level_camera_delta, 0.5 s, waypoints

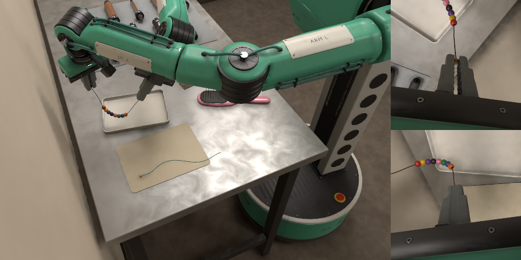R -170 668 698, -53 84 -15, 82 55 16, 0. L -303 622 698, -15 97 21, -76 2 -65, 6. Base. Camera 789, -2 76 65, 100 3 0

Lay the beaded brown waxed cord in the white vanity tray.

R506531527500500500501 L502562509500500500494 B500500500
